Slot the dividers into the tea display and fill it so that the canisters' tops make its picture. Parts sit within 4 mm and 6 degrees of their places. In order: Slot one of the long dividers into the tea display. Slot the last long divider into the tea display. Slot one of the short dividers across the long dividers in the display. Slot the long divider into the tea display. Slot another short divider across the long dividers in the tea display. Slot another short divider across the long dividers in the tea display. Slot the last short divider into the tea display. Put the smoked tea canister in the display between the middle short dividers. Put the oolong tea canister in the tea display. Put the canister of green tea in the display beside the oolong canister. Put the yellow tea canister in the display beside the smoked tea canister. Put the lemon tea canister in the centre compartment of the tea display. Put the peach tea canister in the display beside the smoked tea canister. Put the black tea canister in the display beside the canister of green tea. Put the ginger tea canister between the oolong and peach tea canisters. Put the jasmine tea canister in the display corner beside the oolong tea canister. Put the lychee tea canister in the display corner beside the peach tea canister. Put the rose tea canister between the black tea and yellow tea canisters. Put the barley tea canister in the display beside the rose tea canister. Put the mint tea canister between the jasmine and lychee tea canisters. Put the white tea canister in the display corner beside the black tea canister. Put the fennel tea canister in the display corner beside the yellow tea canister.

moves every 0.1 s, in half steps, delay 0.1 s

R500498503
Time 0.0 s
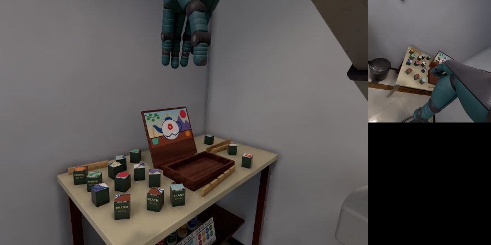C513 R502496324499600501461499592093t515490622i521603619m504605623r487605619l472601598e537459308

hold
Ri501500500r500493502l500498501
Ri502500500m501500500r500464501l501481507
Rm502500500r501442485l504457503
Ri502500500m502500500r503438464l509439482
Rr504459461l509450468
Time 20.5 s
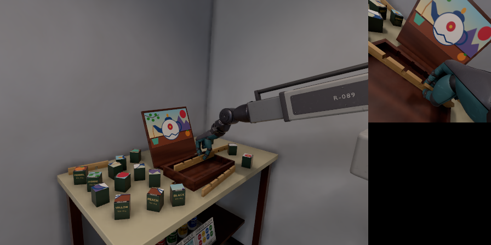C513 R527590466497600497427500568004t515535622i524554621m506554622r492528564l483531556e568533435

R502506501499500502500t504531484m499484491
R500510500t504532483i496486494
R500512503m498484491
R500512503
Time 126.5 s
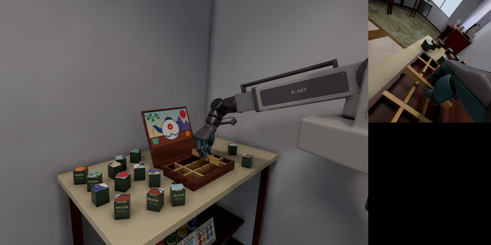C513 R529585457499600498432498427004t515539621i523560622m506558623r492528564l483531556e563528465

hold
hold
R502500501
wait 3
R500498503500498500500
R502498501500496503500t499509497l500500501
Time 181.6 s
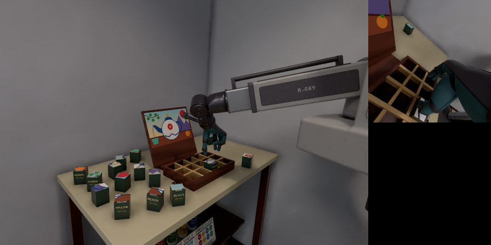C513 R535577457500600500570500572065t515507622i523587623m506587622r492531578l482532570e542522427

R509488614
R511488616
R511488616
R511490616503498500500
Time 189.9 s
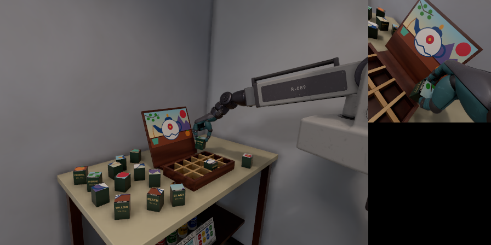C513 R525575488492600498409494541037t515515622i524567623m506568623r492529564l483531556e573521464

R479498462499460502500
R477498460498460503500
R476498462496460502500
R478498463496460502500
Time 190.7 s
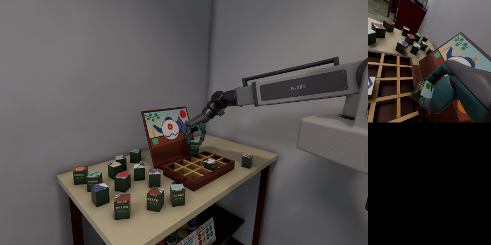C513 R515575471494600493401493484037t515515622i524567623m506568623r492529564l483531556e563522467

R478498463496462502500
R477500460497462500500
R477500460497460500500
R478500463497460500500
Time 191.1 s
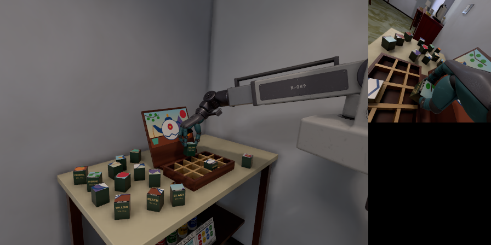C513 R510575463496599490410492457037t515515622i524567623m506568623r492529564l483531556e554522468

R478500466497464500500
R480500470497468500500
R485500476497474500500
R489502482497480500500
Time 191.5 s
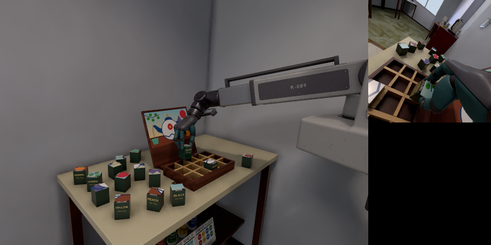C513 R505575455499599488424492435037t515515622i524567623m506568623r492529564l483531556e544523467

R496506489500488500500t502511498m500496499
R500508497500496500500
R502506501
R500504503
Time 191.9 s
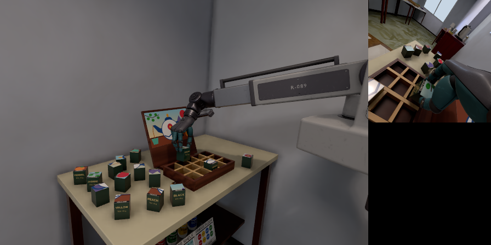C513 R504576452500599488431491428037t515515622i524567623m507568623r492529564l483531556e540524467

hold
R500500503
hold
R502500501
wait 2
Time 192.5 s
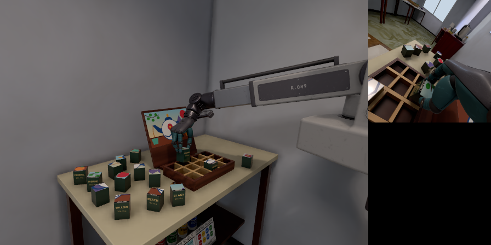C513 R504577452500599488431491428037t516515622i524567623m507568623r492529564l483531556e540525467

hold
R502502501
R503506500502502501500
R503508500502504501500
R503508500
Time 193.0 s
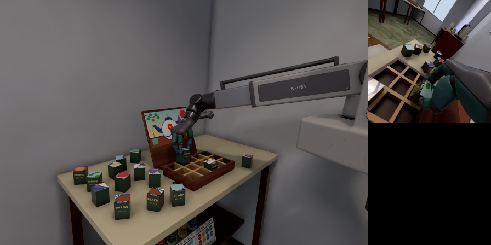C513 R504578452500599488430491429037t516515622i524567623m507568623r492529564l483531556e540526466

R500508503
R501506506
R502504507
R502506504
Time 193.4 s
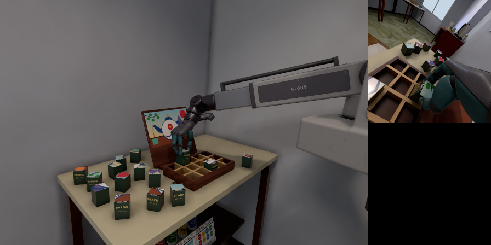C513 R504580452500599488429491430037t516515622i524567623m507568623r492529564l483531556e541527466

R502510501502500501500
R501510498504500501500
R502508494509500502500
R500508493510500500500
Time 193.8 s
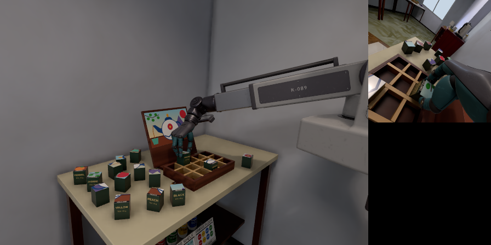C513 R504582452499600490429493429037t516515622i524567623m507568623r492529564l483531556e541528466

R502510494510500500500
R501510498510500500500
R501508496512500501500
R500508497510500500500
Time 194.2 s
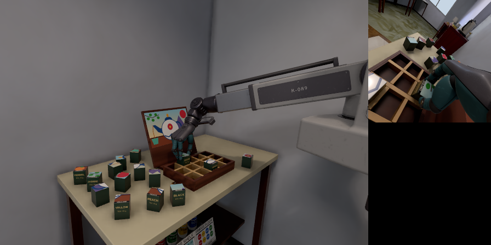C513 R504584451499600498429498429037t516515622i524567623m507568623r492529564l483531556e542529461

R501510498
R500512503
R502512504
R502508504
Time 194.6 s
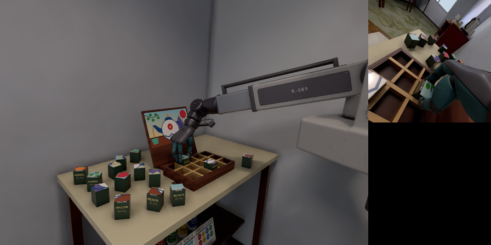C513 R504587451499600502430501429037t516515622i524567623m507568623r492529564l483531556e542530459

R500498503
R502498501
R502500501
hold
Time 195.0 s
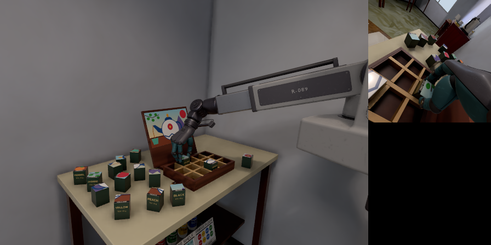C513 R504587451499600502430501429037t516515622i524567623m507568623r492529564l483531556e542530459

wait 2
Rm500497499
Rt500505499i499497499m500498499
Rt500499500i500501500m500501500r500499500
Rr500500501
Rt500499500r500500499
Rt500499500i500501500m500501500r500500499
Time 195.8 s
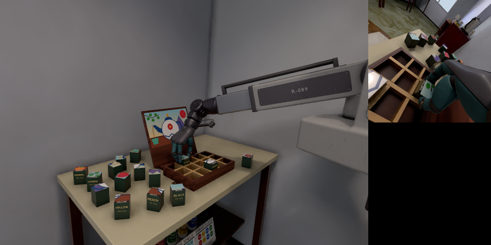C513 R504587451499600501430501429040t516514622i524569624m507569623r492529565l483531557e542530459

Rt500498500m500502500r500500499
Rt500495500i500506500m500506500r500500501l500500501
Rt500493500i500510500m500511500r500500505l500500506
Rt499492500i500515500m500513500r499501509l500499507
Rt499493500i500514499m500513500l500501509
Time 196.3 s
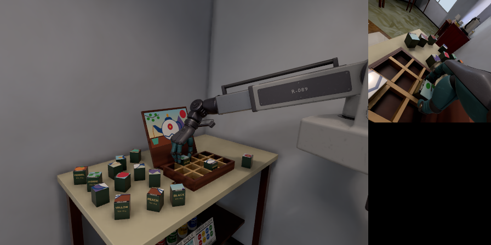C513 R504587451499600501430501429054t516508622i524576624m507577623r492529567l482531560e542530459

Rt499496500
Rt500499500r500501503l500501505
Rt500502500i500501500r500501503
R502498501t500503500r500501503l500501502
R502494501t500503500r500501502l500501502
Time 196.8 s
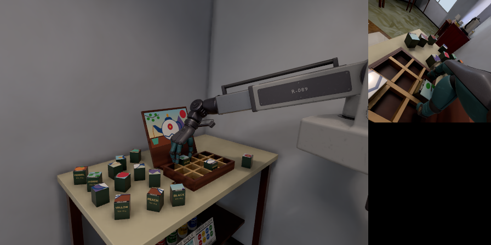C513 R504587451499600501430501429069t515503622i524588623m507588623r492530575l482531567e542530459

R500492503t500503500l500501502
R500486503
R500478503l500500502
R486470499502504504500
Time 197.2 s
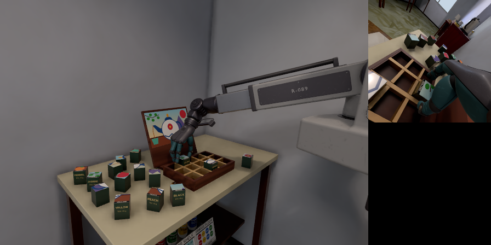C513 R504585451499600501430501429066t515507622i524588623m507588623r492531578l482532569e542529459

R462468494505512506500
R437472488511518508500
R418474486514524511500
R408478483518526513500
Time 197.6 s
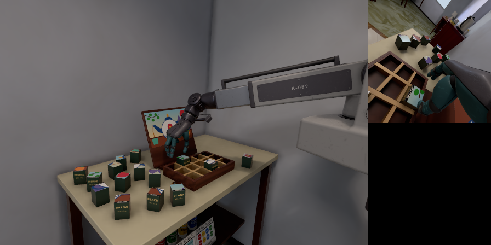C513 R497579449496600506425501434065t515507622i524588623m507588623r492531578l482532570e538523455

R405482484518528513500
R404484485518526513500
R403486490518524513500
R402492494519522512500
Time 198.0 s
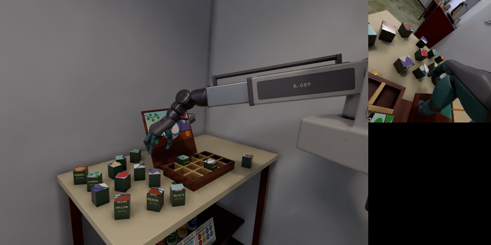C513 R476575446490598519413501450065t515507622i524588623m507588623r492531578l482532570e526520444

R400496500517520510500
R401504509514514508500
R404510518512508507500
R410516523511502506500
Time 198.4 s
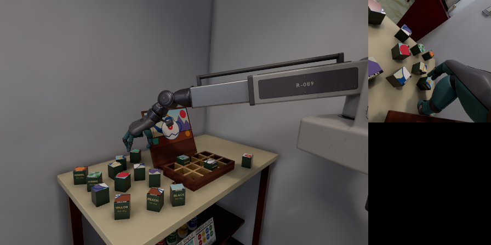C513 R456574446488594532407501462065t515507622i524588623m507588623r492531578l482532570e510521437

R424520525506498505500
R443524522505498504500
R462526517
R480520510
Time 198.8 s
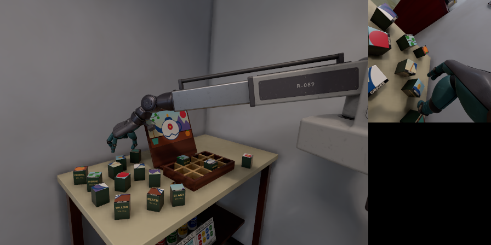C513 R439578451486592537407501463065t515507622i524588623m507588623r492531578l482532570e495526439

R494512505
hold
hold
R500500503i500501500
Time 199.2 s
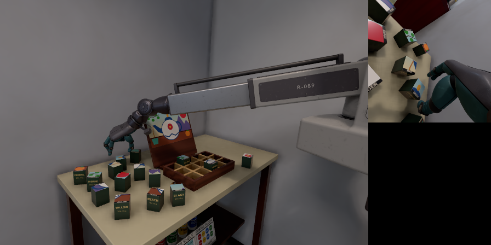C513 R437581452485592538407500463065t515507622i524588623m507588623r492531578l482532570e492529439

R500510503t500504500i500499500m499496500
R500520503t500505500i500498500m499495500
R500528503i500497500
R500532503t500503500i500496500m500495500
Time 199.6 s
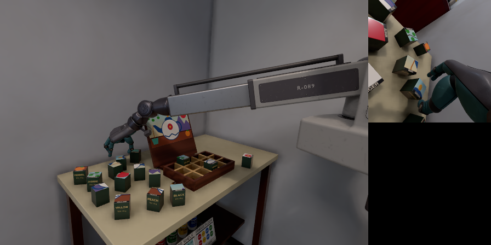C513 R437583452485591538407500463061t515510622i524587623m506585623r492531578l482532570e492530439

R500530503i500496500m500495500
R500524503i500496500m500495500
R502516501t500502500i500496500m500495500
R502512501t500503500i500496500m500494500
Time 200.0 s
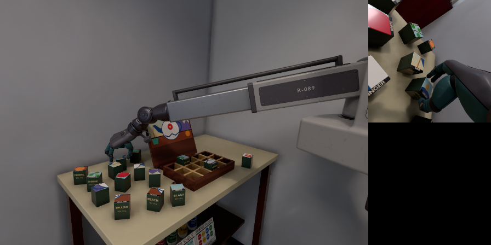C513 R436589452485591538407500463053t515513622i524582623m506579623r492531578l482532570e492536440

Rt500503500i500496500m500495500
R500502503500502500500t500503500i500497500m500494500
Rt500503500i500496500m500494500
R502498501t500503500i500494500m500494500
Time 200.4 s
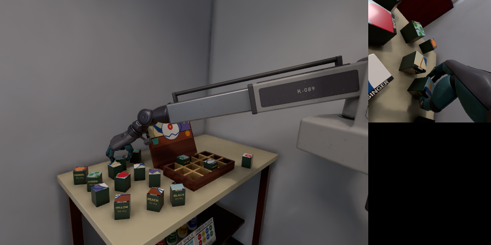C513 R437591452485591538407500463044t515516622i524578623m506573623r492531578l482532570e492537440

Rt500499500i500494500m500499500
Ri500493500
Ri500493500
Ri500493500
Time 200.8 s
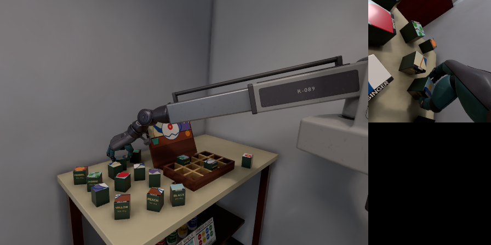C513 R437591452485591538407500463041t515515623i524571623m506571624r492531578l482532570e492537439

Rt500505499i499498499m500497499
Rt501512498i499498499m500495498r500499498l501500499
Rt501517497i499496499m500493498r500499496l502499496
Ri499493499
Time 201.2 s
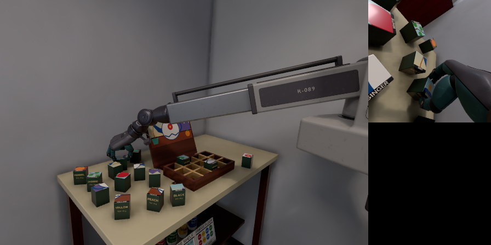C513 R437591452485591538407500463038t515515622i524569623m506569623r492531578l482532570e492537439

Rt500513498r500499496l502499496
R500490503t500512498r500499496l502499496
R504480501r500499496l501499496
R521468496499508502500t501511498i499494499r500499496l501499496
